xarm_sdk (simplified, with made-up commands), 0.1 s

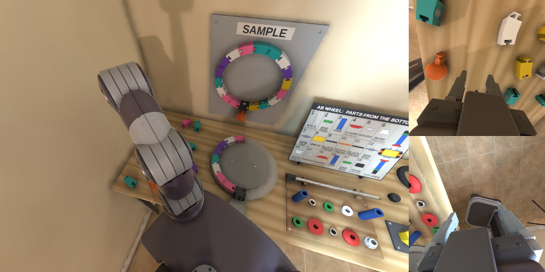R 197 -382 836, 0 0 -100, -90 -43 0, 94. L 135 440 804, 2 1 -100, 91 42 2, 47. Base. Head 40 54. Camera -4 47 1496, 45 38 -81, 64 -77 0
right.set_servo_cartesian([197.0, -382.3, 835.7, -179.8, 0.0, -64.7])
right.set_gripper_position(850)
left.set_servo_cartesian([134.6, 439.8, 803.9, 178.9, 0.1, 115.0])
left.set_gripper_position(421)
base.move(0.0, 0.0, 0.0)
head.move(40.0, 54.0)

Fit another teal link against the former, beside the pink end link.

right.set_servo_cartesian([196.8, -382.4, 835.7, -179.8, 0.0, -64.7])
left.set_servo_cartesian([72.1, 456.3, 803.2, 179.7, -0.4, 111.0])
head.move(39.8, 54.0)
